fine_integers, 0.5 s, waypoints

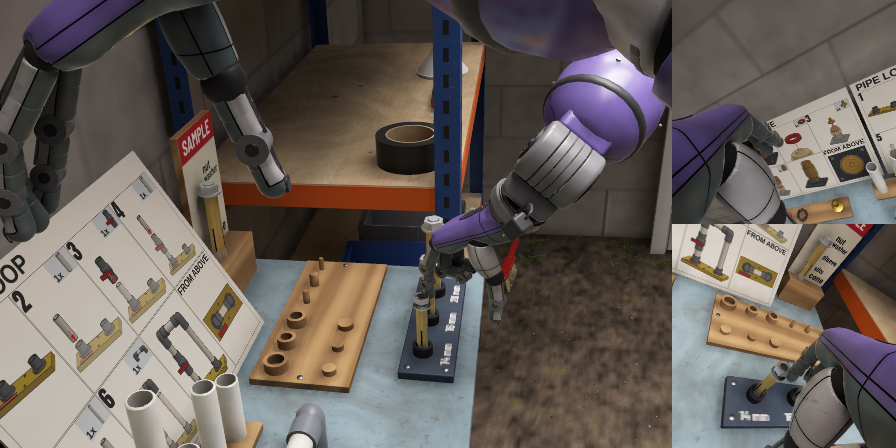R 353 -398 92, 0 0 -100, 71 -70 0, 52, tips 15 2 124, 14 94 125, 6 43 74, -10 40 66. L 602 3 448, 0 0 -100, -100 0 0, 96, tips 15 12 123, 21 -106 124, 4 -106 125, -13 -107 122. Base. Camera 527 356 597, -4 -89 -45, -99 8 -7
35277,-39758,9217,-28965,-12161,-18,5160,1527,202,12435,1372,9387,12506,600,4337,7414,-972,3988,6563,60241,344,44829,22204,-22192,-23,9600,1503,1197,12309,2112,-10564,12424,395,-10617,12530,-1257,-10691,12154,0,0,0

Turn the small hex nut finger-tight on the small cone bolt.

37106,-38066,9140,-28951,-12175,-12,5036,1610,245,12438,1466,9085,12512,578,4361,7388,-971,3988,6573,60251,359,44824,22204,-22192,-22,9600,1503,1196,12310,2112,-10564,12424,396,-10617,12530,-1257,-10692,12154,3,2,2
